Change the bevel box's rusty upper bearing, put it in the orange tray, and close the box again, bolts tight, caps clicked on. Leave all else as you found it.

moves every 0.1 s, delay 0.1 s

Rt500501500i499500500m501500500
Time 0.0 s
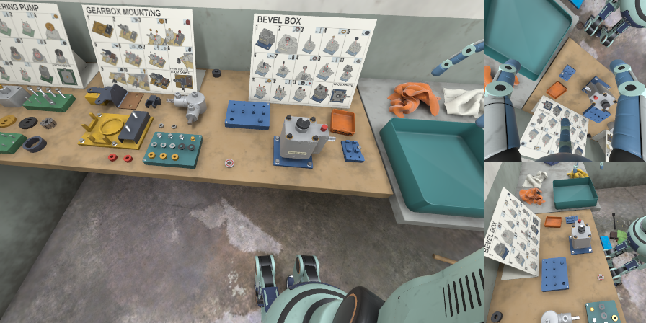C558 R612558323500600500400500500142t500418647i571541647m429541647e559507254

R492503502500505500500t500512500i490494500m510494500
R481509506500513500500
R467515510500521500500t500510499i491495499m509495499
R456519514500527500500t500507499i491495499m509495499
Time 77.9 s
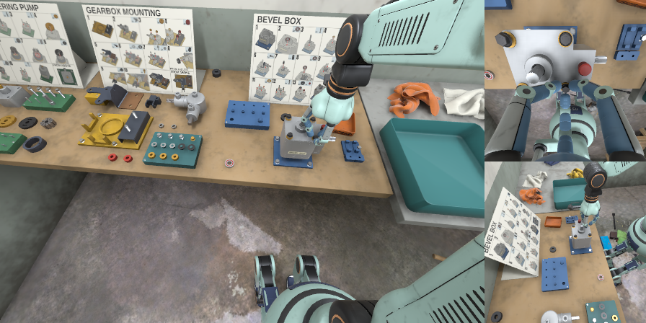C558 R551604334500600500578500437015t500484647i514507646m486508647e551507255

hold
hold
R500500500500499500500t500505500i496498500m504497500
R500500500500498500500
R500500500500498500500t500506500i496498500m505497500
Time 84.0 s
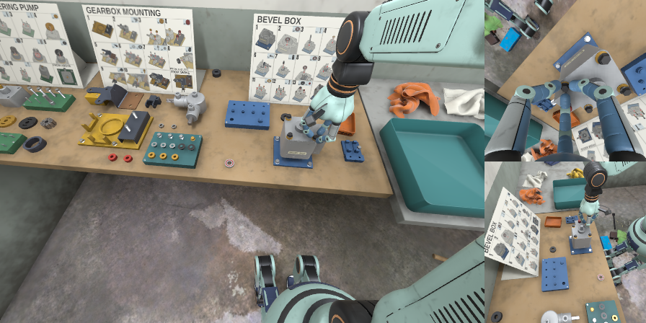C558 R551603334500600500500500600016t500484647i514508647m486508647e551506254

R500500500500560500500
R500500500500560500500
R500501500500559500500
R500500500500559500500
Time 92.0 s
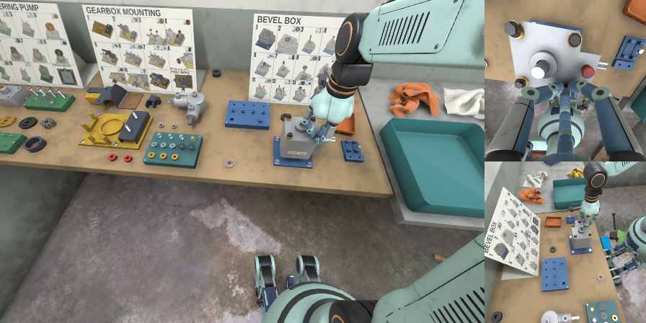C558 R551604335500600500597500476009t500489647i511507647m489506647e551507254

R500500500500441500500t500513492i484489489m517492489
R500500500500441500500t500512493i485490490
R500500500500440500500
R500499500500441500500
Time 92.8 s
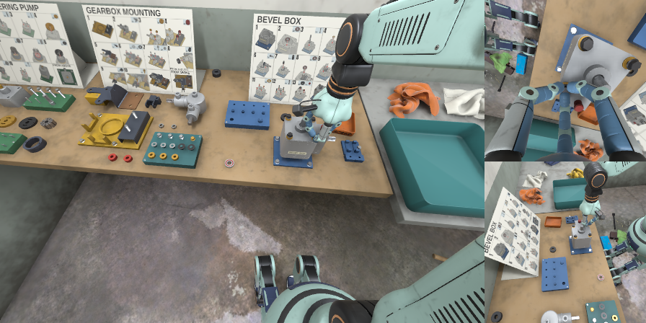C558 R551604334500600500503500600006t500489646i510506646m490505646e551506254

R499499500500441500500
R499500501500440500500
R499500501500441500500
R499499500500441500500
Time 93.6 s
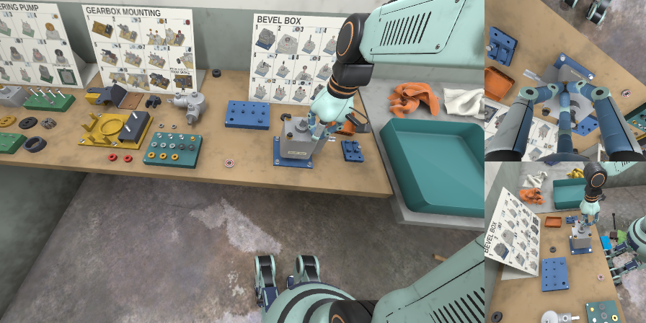C558 R551604335500600500402500481006t500489646i510505646m490505646e551507254

R499499500500441500500
R499499499500440500500
R499500499500440500500
R499499499501445500500
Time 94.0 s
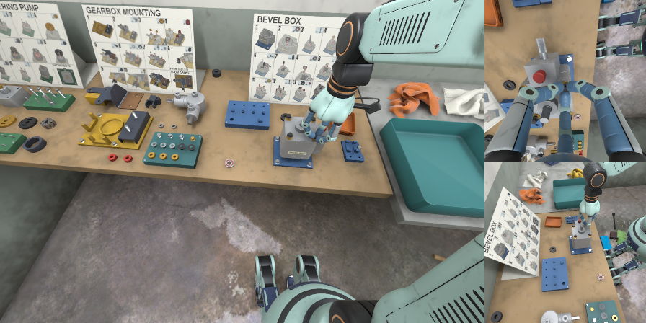C558 R551604334500600500453499412006t500489646i511505646m491505646e551507254

R500499500501466500500
R500500500500488500500
Ri485492491m514492492
Rt500509496i489495494m509495495
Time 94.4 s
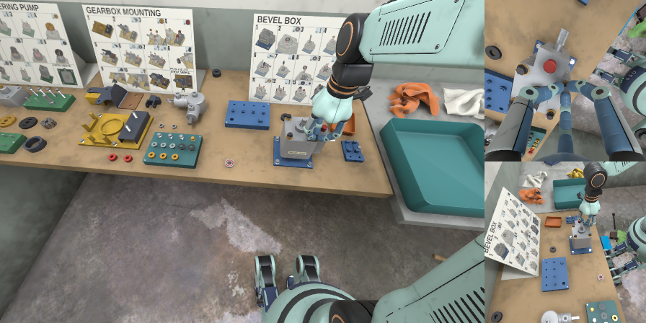C558 R551604335500600500482500402006t500489646i511505646m491506646e551507254

R500499499t500507497i492496496m507496496
R500499499500502500500t500502499i497498499m503499499
R500498500500508500500t500499500i501500500m500501500
R500497500500527500500t500498500i502501500m498502500
R500497500500548500500t500498499
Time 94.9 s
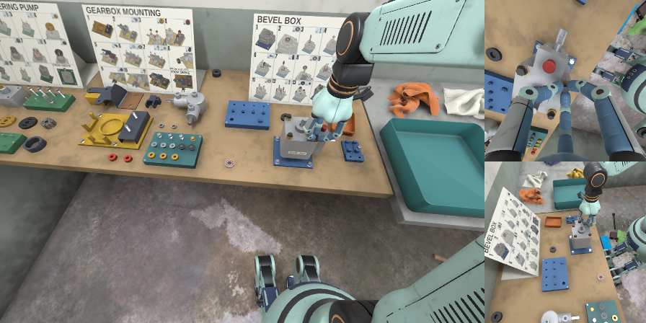C558 R551603335500600500472500404010t500487647i513505647m490507647e551506254

R500499500500557500500m499500499
R500500500500559500500
R500500500500559500500m499500500
R500500500500559500500t500499501i500501500m498500501
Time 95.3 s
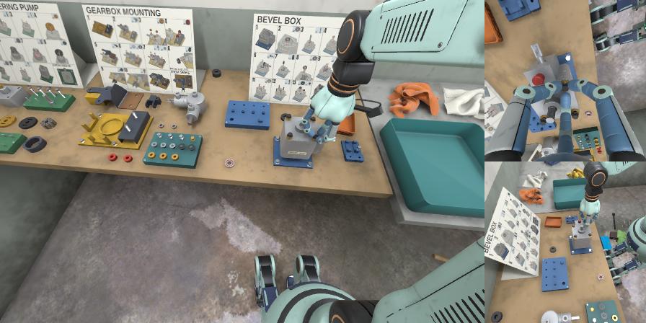C558 R551603335500600500415500448012t500486646i514506646m489507646e551506254

R500500500500560500500i500502500m498501501
R500500500500560501500
R500500500500560501500
R500500500499560500500
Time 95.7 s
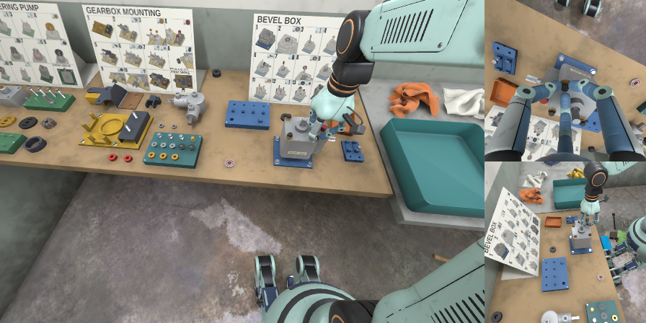C558 R551603335500600501410500543015t500485647i513508646m487508646e551506254

R500500500499560500500
R500500500500560500500
R500500500500560500500
R500500500500560500500
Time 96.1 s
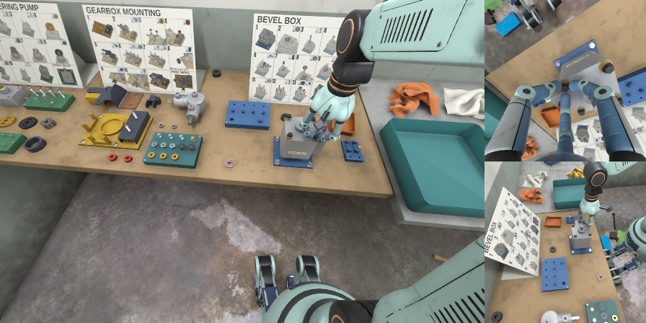C558 R551603334500600500478500598015t500485647i514508646m487508646e551506254

R500500500500559500500
R500500500500560500500
R500500500500560500500
R500501500500559500500
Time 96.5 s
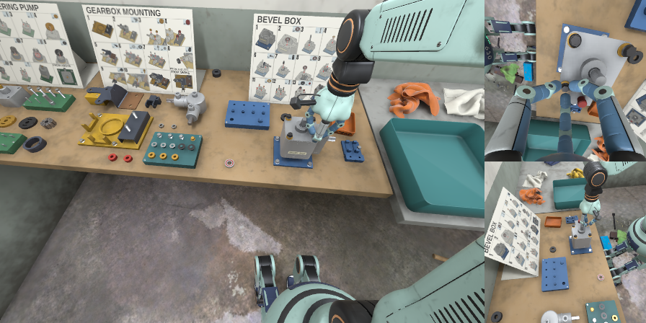C558 R551602335500600499562500579015t500485647i514508646m487508646e551506254

R500500500501560500500
R500500500501560500500
R500500500500559500500
R500500500500560500500
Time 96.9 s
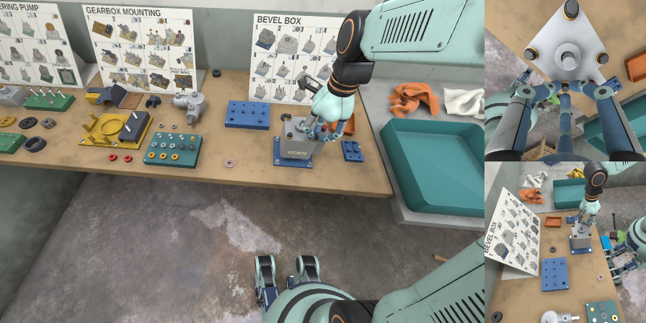C558 R551603335500600500600500501015t500485647i514508646m487508646e551506254

R500502500500560500500
R499503500500555500500
R500502500500535500500
hold
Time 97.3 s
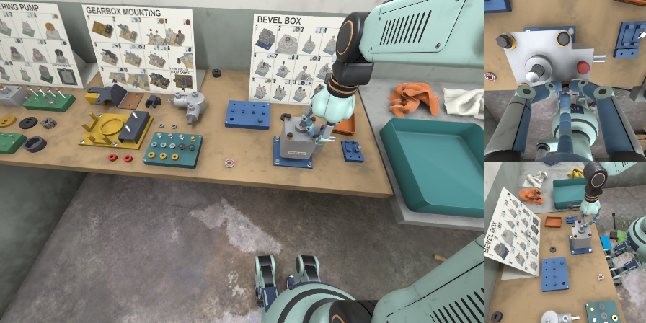C558 R551603335500600500568500427015t500485647i514508646m487508646e551507254

hold
R500500500500500500500
hold
Rt500505500i496498500m504497500
R500500500500498500500
R499500500500492500500t500505500i496497500m504497500
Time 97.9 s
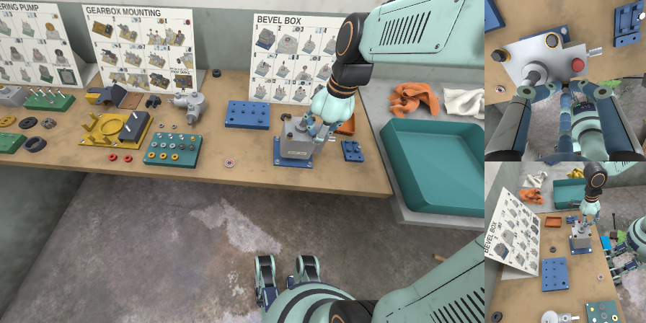C558 R551603335500600500565500424011t500487647i512507647m488507647e551506254

R499500500500472500500t500503498i497498498m503498498
R500500500500452500500t500507496i491494494m509495494
R500500500500442500500t500511493i485491490m515492490
R500500500500440500500t500512493i484489489m516492490
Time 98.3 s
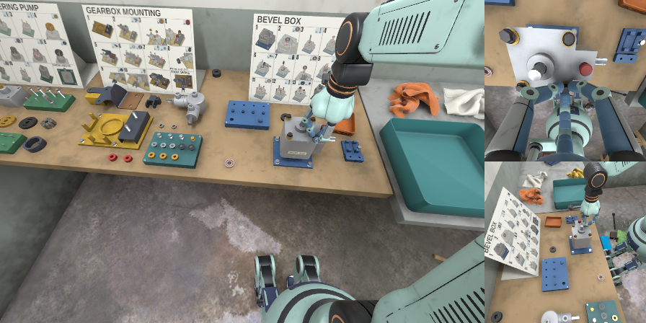C558 R551604334500600500594500465007t500489646i510507646m489505646e551507254

R500499500500440500500i485490490
R500499500500440500500t500511494
R500499500500440500500
R500499500500440500500i486489490
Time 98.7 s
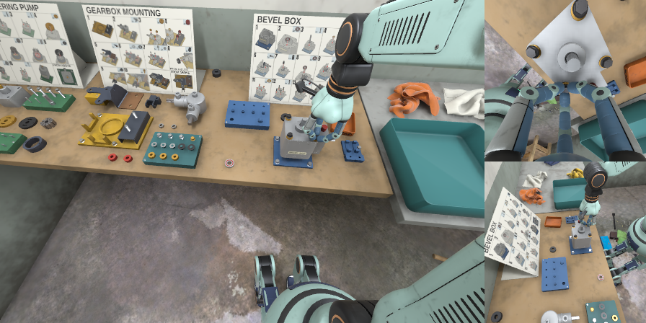C558 R551604334500600500586500552006t500490646i510507646m490505646e551506254

R500499501500441500500
R499499501500440500500
R499499501500441500500i486489491m517494490
R499499500500441500500
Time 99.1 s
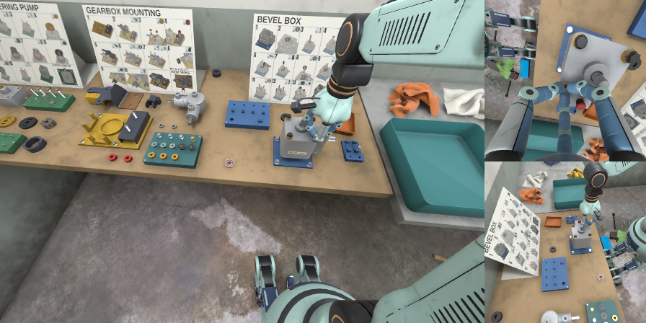C558 R551604334500600500513500599006t500489646i509506646m489505646e551506254

R499499500500441500500
R499499500500441500500
R499499500500441500500
R499499500500441500500
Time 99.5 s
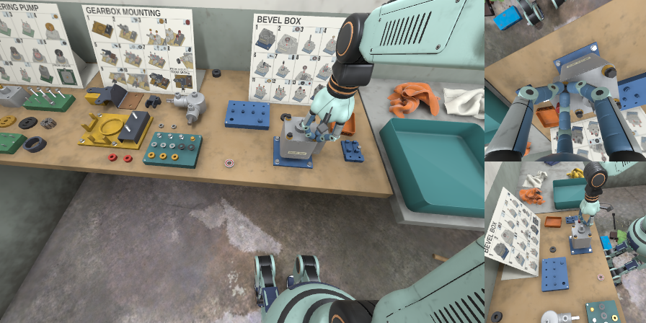C558 R551604334500600500432500573006t500489646i510506646m490505646e551506254

R499499500500440500500
R499499500500441500500
R499499500500441500500
R499499500500441500500
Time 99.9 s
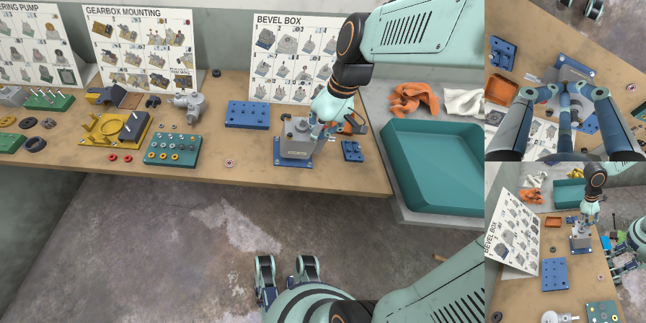C558 R551603335500600500400500492006t500489646i510506646m490505646e551507254

R499499500500440500500
R499499499500440500500
R499499499501441500500m516495491
R499499499501444500500
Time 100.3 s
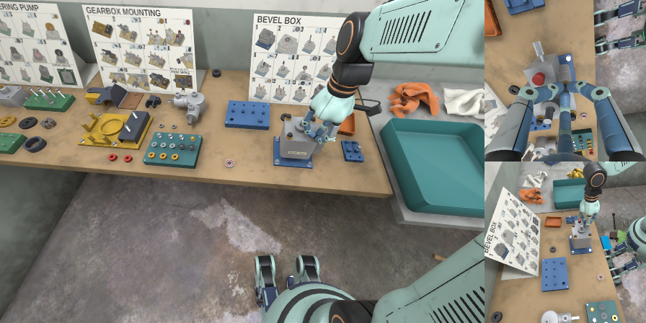C558 R551603334500600500444500417006t500489646i510506646m490505646e551506254

R499499499500466500500
hold
R500499500500498500500
hold
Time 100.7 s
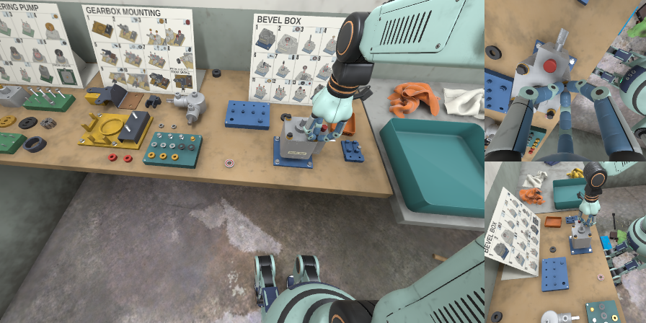C558 R551603334500600500482500402006t500489646i511505646m491506646e551506254

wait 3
Ri484491490m514493492
hold
hold
R499498499500502500500t500506497i492495495m508497496
R499497499500508500500t500499500i500499500m501500500
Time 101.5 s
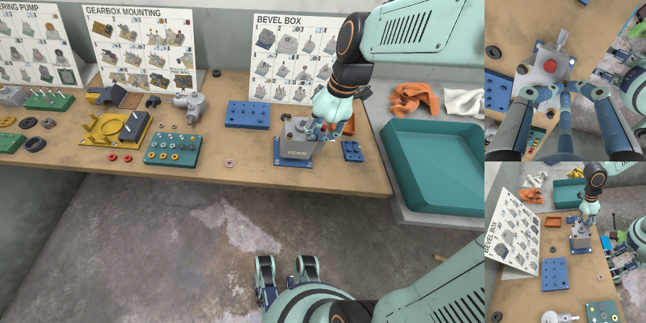C558 R551603335500600500482500402007t500489646i511505646m491506646e551506254

R500496499500528500500t500498500i502501500m498501500
R500496500500548500500t500498500i502502500m497501500
R500498500500557500500
R500500500500559500500m499501500
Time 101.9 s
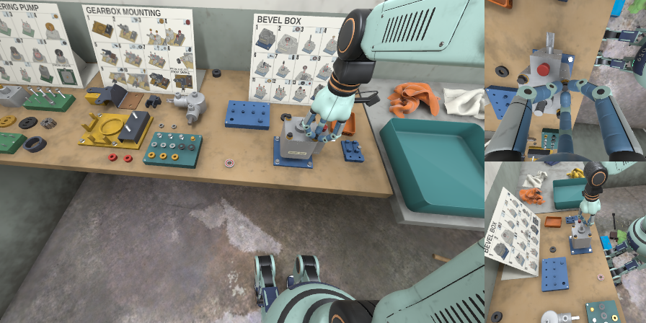C558 R551602335500600500436500423012t500486646i513506647m489507646e551506253

R500501500500559500500
R500500500499560500500t500499500m499501500
R500500500499559500500
R500500500500559500500t500499500i500501500
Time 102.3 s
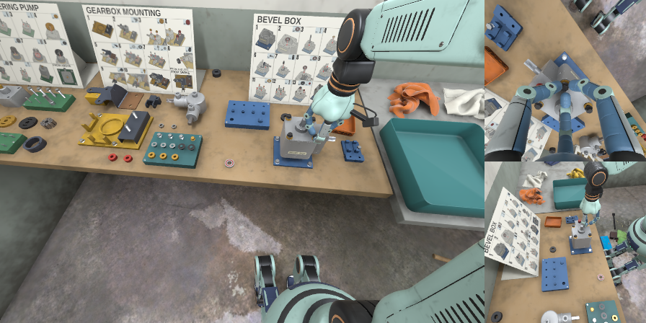C558 R551602334500600500400500501014t500485646i514507647m488508646e551506254

R500501500500560500500m499500500
R500500500500559500500
R500500500500559500500
R500500500500560501500
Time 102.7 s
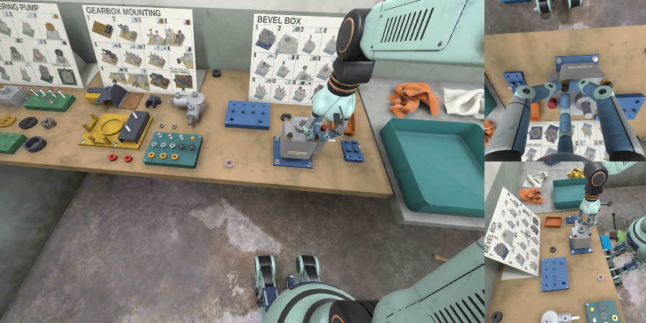C558 R551602334500600500429500571015t500485646i514508647m487508646e551506254

R500500500500559501500
R500500500500559500500
R500500500500559500500
R500500500500560500500
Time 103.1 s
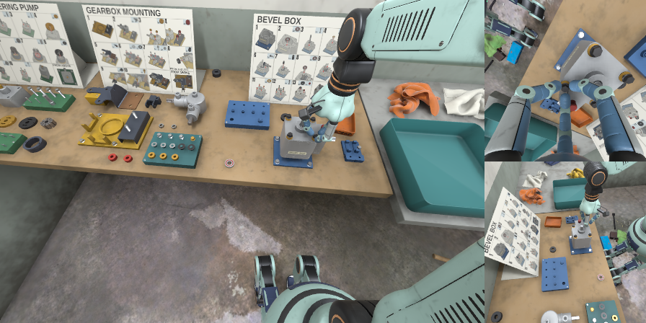C558 R551602334500600500521500598015t500485646i514508647m487508646e551506254

R500500500500560500500
R500500500500560500500
R500500500500559500500
R500500500500560500500
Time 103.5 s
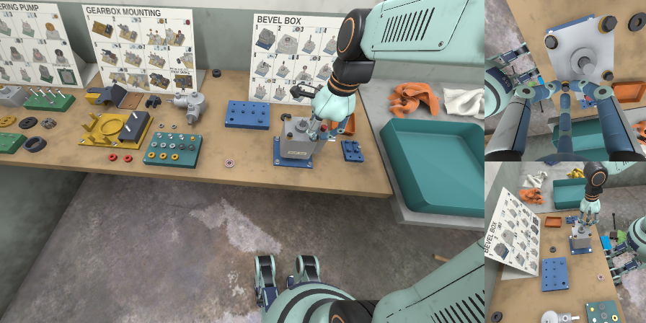C558 R551602334500600500590500544015t500485646i514508647m487508646e551506254

R500500500500559500500
R500500500500559500500
R500502500500559500500
R500503500500555500500
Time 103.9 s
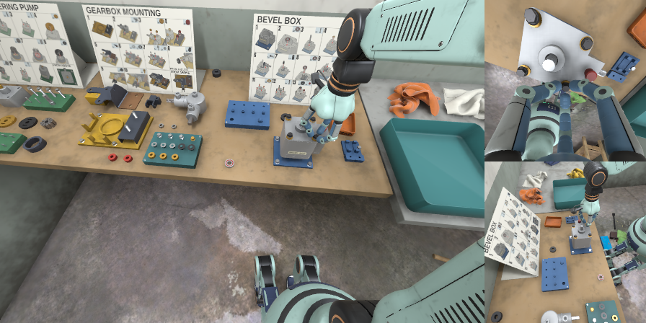C558 R551602334500600500590500457015t500485646i514508647m487508646e551506254

R500502500500534500500
hold
R500500500500502500500
hold
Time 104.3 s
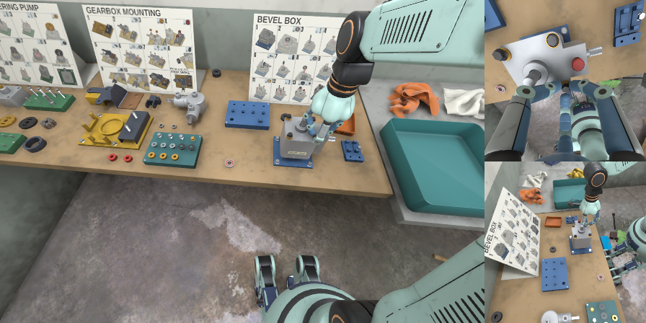C558 R551603334500600500565500424015t500485646i514508647m487508646e551506254

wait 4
R500501500
hold
hold
hold
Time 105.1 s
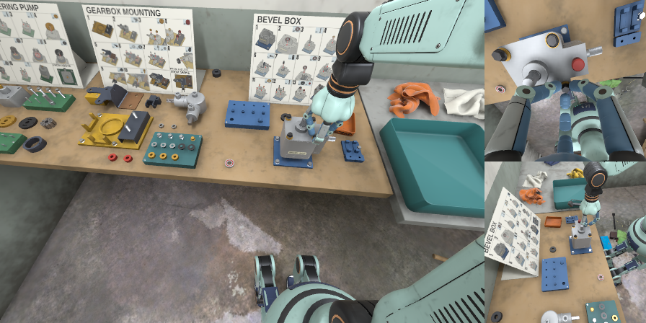C558 R551603334500600500565500424015t500485646i514508647m487508646e551506254

R500500500500498500500t500505500i495497500m503498501
R500500500500492500500
R500500500500472500500t500505500i495497500m504498500
R500500500500452500500t500499500i500500499m505497500
R500500500500442500500t500504498i495496497m505497497
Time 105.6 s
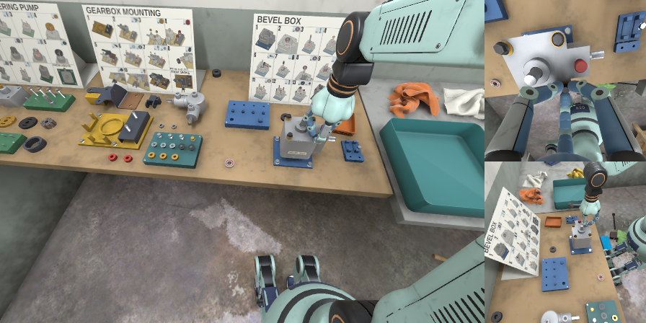C558 R551603334500600500584500446009t500488647i511507648m489506647e551506254

R500500500500441500500t500509495i489492493m511495493
R500500500500440500500t500514493i483488489m516492489
R499500500500440500500i483488489m517492490
R499499500500441500500
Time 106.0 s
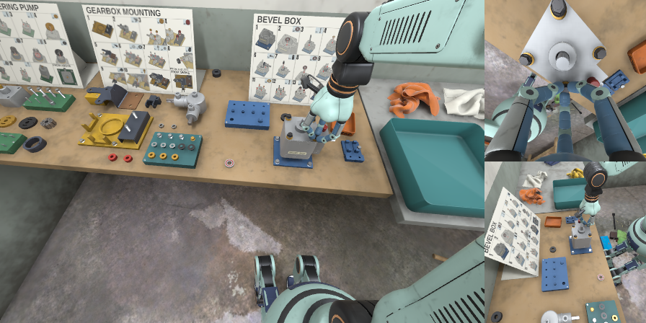C558 R551603334500600500598500520007t500489646i510507647m490505646e551506254

R500499500500441500500m517492490
R500500501500441500500
R499500501500441500500
R499499500500441500500
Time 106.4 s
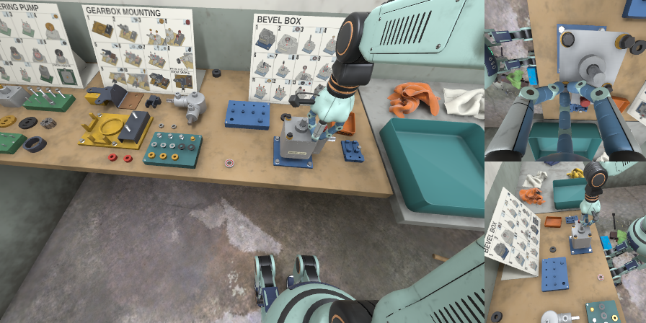C558 R551603334500600500535500594006t500489646i509506647m489505647e551506254

R499500500500441500500
R499500500500440500500
R499499500500441500500i486488490m518493489
R499500500500441500500
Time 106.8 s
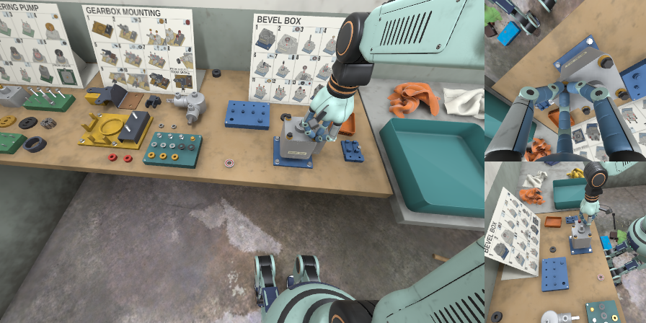C558 R551603334500600500449500586006t500489646i509506646m489505647e551506254

R499500500500441500500
R499499500500441500500
R499500500500441500500
R499500500500440500500t500513493m517494490
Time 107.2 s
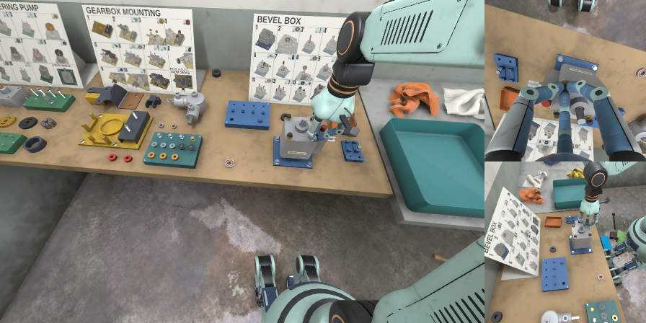C558 R551603334500600500401500515006t500489647i510505647m490505646e551506254

R499499500500441500500
R499500500500441499500
R499499499500440499500
R500498499500441500500
